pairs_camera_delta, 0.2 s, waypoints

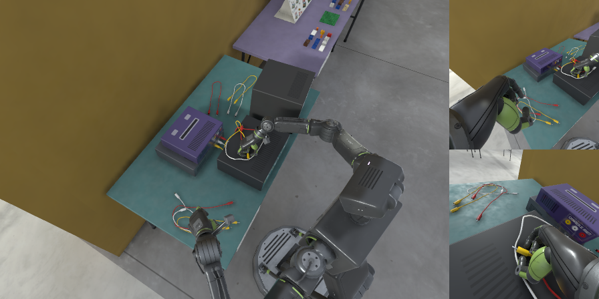R 127 37 1459, 9 75 65, -100 7 5, 10, tips 18 29 106, 18 65 107, 6 43 75, -10 40 66, -21 39 59. L -50 251 982, 30 20 93, 70 62 -36, 11, tips 18 -28 106, 17 -66 108, 7 -43 74, -10 -40 66, -21 -40 59. Base. Camera 1391, 0 -51 -86

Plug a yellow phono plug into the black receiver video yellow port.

R: position x=+1 y=+0 z=+0 rotation rx=+0.1 ry=+0.1 rz=+0.0 grip=-1 thumb thumb_x=+0 thumb_y=+2 thumb_z=+0 index index_x=+0 index_y=-2 index_z=+1 middle middle_x=+0 middle_y=+0 middle_z=+0 ring ring_x=+0 ring_y=+0 ring_z=+0 little little_x=+1 little_y=+0 little_z=+0 | L: position x=+0 y=+0 z=+0 grip=+1 thumb thumb_x=+0 thumb_y=+0 thumb_z=+0 index index_x=+0 index_y=+0 index_z=+0 middle middle_x=+0 middle_y=+0 middle_z=+0 little little_x=+0 little_y=+0 little_z=+0 | base forward=+0 left=+0 turn_left=+0.0
